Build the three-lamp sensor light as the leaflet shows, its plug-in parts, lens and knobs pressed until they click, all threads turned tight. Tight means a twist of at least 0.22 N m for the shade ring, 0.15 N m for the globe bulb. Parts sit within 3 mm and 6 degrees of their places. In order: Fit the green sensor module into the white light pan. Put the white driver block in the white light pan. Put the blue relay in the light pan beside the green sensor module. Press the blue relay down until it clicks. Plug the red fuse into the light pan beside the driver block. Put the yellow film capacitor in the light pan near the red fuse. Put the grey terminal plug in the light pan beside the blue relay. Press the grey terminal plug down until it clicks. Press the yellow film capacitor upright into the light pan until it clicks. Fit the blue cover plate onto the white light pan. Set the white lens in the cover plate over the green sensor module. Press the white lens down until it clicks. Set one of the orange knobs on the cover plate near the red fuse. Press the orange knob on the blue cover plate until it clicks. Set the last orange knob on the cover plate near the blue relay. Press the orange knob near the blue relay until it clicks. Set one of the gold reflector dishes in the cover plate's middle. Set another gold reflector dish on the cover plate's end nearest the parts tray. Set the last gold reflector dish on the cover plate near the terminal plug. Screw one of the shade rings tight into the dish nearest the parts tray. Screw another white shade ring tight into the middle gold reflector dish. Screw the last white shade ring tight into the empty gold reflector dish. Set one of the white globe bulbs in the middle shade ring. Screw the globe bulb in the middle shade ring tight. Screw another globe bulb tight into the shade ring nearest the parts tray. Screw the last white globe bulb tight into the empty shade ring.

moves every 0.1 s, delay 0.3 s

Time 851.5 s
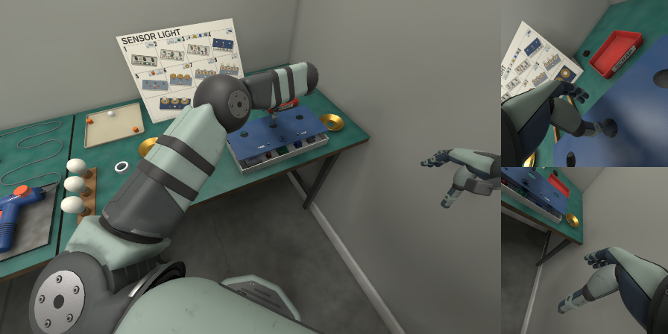C554 R596589306500600500514500599081t513490603i518589604m503590605r489590602e548505247 L514614393500600500542500409050t513492604i520429605m505429605r492466556e487549317 E522554

L492497482
L488495473
L487494469
L488494470
L490496474
L493498484
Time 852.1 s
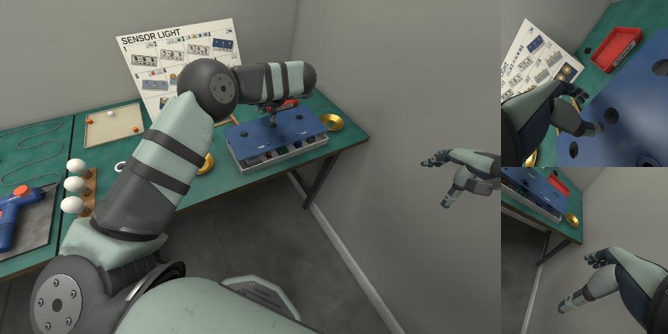C554 R596589306500600500514500599081t513490603i518589604m503590605r489590602e548505246 L512613387500600501542501409050t513492604i520429605m505429605r492466556e480542317 E522554

hold
hold
hold
hold
B501500501
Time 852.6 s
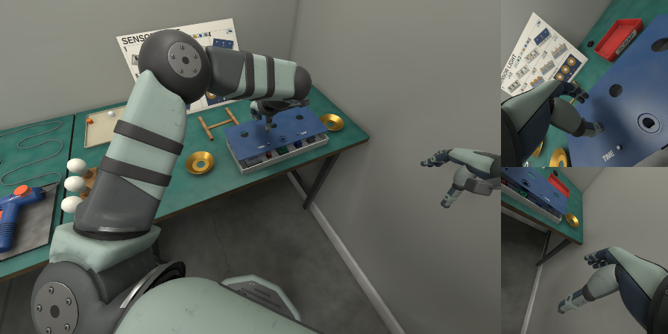C554 R596589306500600500514500599081t513490603i518589604m503590605r489590602e548505247 L508611377500600501542501409050t513492604i520429605m505429605r492466556e473535317 E522554

B506502507
B517507518
B529512530
B538516541
B545519548
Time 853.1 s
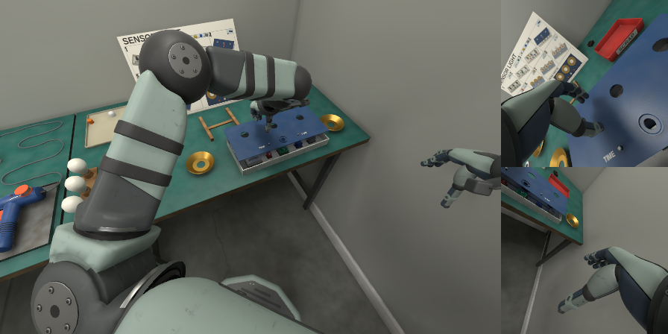C554 R596589306500600500515500599081t513490603i518589604m503590605r489590602e548505248 L508611377500600501542501409050t513492604i520429605m505429605r492466556e473535317 E522554

B547521551
B546520549
B541518545
B533514537
B522510526
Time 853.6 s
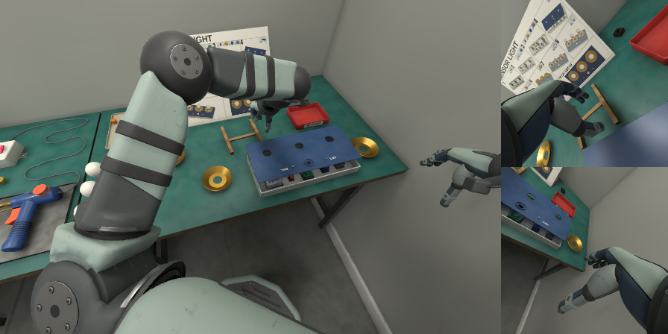C554 R596589306500600500514500599081t513490603i518589604m503590605r489590602e548505246 L507612377500600500542500409050t513492604i520429605m505429605r492466556e473535316 E522554

B510504512
hold
hold
hold
hold
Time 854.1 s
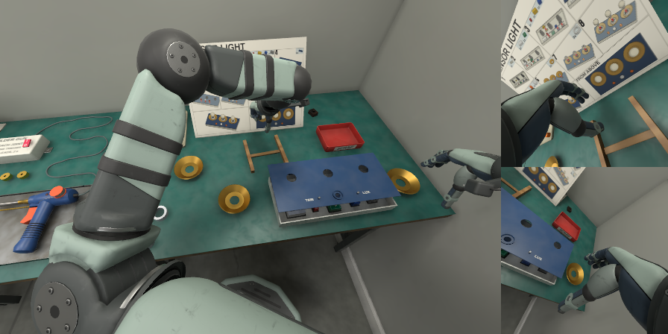C554 R596589305500600500514500599081t513490603i518589604m503590605r489590602e548504244 L508612376500600500542500409050t513492604i520429605m505429605r492466556e473534314 E522554

hold
hold
hold
hold
hold
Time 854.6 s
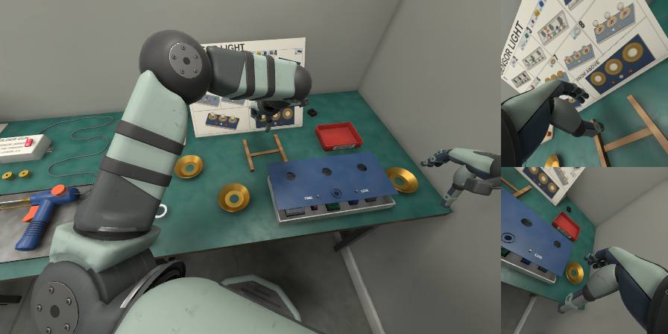C554 R596589306500600500514500599081t513490603i518589604m503590605r489590602e548505247 L508611377500600501542501409050t513492604i520429605m505429605r492466556e473535317 E522554

hold
hold
Rr500496501
Ri501500500m501500500r500476499
Ri502500500r501449481
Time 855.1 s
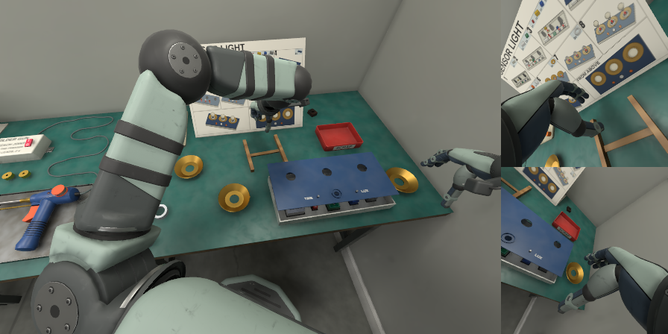C554 R596589306500600500514500599081t513490603i518589604m503590605r489590602e548505247 L508611377500600501542501409050t513492604i520429605m505429605r492466556e473535317 E522554

Rm502500500r502450459
Rr503471459
Rr502493472
hold
Rr500500495
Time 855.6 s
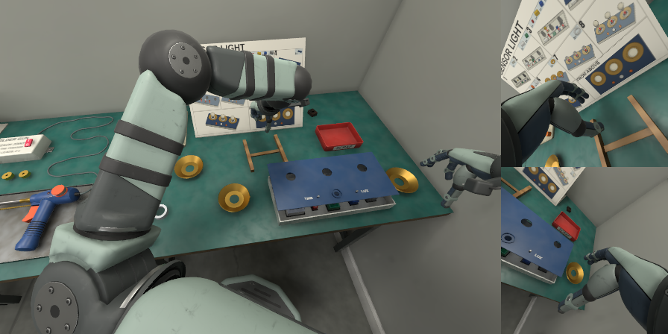C554 R596589306500600500514500599081t513490603i519589604m504590605r490541585e548505247 L508611377500600501542501409050t513492604i520429605m505429605r492466556e473535317 E522554

R500501500499502501500t500503501i500495501m500497500 L500499496499498499500t500497500i500503500m500503500
R501504504497508503500t500506501i500491501m500494500 L500498489498492496500t500493500i500506500m500506500e504496496
R502508509495515505500t500509501i500489501m500491500 L500497481497485493500t500490500i500509500m500509500e505492493
R503512512493520507500t500510500i500489500m500490500 L500496474495480491500t500495500i500505500m500505500e504489491
R503513514492523508500t500511500i500489500m500489500 L501496471494477490500t501480496i499510498m500509497r500500498e502488490
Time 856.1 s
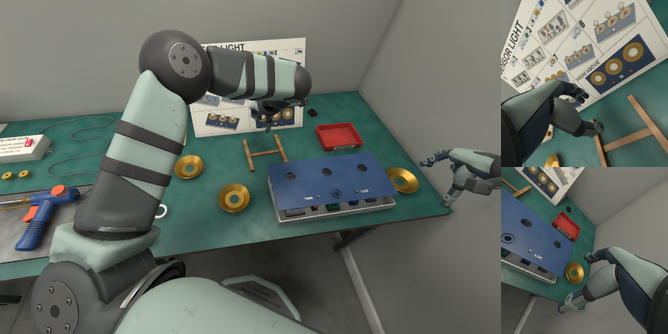C554 R596589306499600500516500599081t513490603i520588605m505589605r492534556e548505247 L508611376500600500543500410049t513492604i520430605m505430605r492466556e473535317 E522554

R503514515492524509500t500511500i500489500m500489500 L501496469494476489500t499500500i500501500m500501500r500501500e500487490
R504514514492525509500t500511500i500489500m500488500 L501496468493475489500t500500501i501503500m500503500e495489492
R504514514491525508500t500511500i500489500m500488500 L500496468493475489500t500493499i500504500m500504500r500501500e490492497
R504514514491525508500t500511500i500495500m500489500 L500496469493475489500t504468486i499517495m499516494r500500498e487492498
R504514514492525509500t500509500i500495500m500495500 L501496469494475489500t500501500i500500501m500500501r500499500e484493499
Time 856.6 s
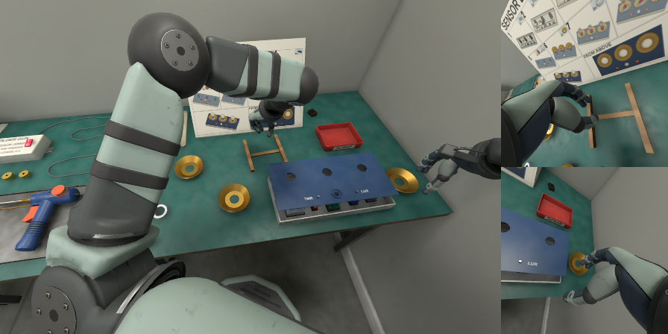C554 R598595312484598489548517586055t513505604i520570606m505574605r492534556e548509256 L509610363518598495571484431022t513476603i519441604m505441604r492466555e473528312 E522554

R504514513492525509500t500503500m500496500 L501497467494475489500i501495501e480496503
R504514512491524509500i500499500m500499500 L501496468494476489500
R503515511491524509500t500504499i500496499m500496499r500500499 L500498470493476489500
R503516508492524508500t499500500i501500500m500499500 L500503475493476489500
R502516504493521507500t500503500i500498500m500498500 L500509481494479490500
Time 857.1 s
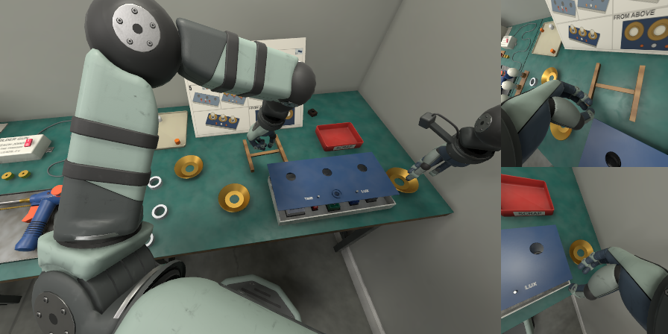C554 R600603320463592486576539553029t513519605i520559606m505561605r492534556e556516264 L510608347539592498588462471014t513471602i520445605m505445604r492466555e465524310 E522554

R501517501495515505500t500500501i500501500m500501500 L500514489496485493500
R500515500497508503500i500501500r500500501 L499515495498491496500
R500508499 L499510498
R499502499500501500500
hold
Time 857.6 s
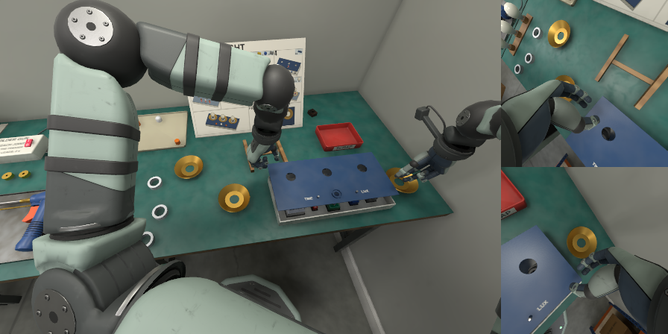C554 R600611324446583491582555515025t513520605i520557605m505558605r492534555e567523270 L511611336554584507583445509026t513480604i520442605m505441605r492466555e454528316 E522554

Rt500500499
hold
R500499499
R499499499 L500499500
R499498499
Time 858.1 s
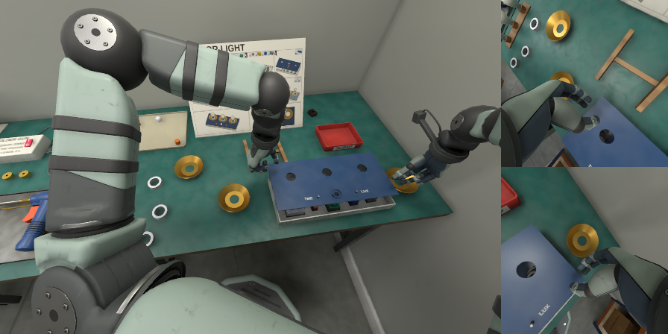C554 R600614324445583492582556512026t513520605i520558605m505559605r492534556e568525271 L511613336555583508582444512026t513480604i520441605m505441605r492466555e453529317 E522554

hold
R499499499
hold
L500500499
R500503498 L500503499
R501508497 L500508498
R502511496501500500500 L500510498
